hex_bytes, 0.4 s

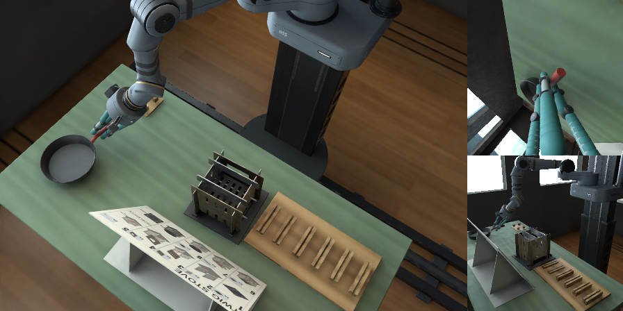R -384 1151 726, -64 77 -3, 70 59 40, 22. Base. Camera 1960, 3 87 49, 100 -3 0

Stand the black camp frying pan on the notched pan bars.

81761B48D8527306DEFFE800800800
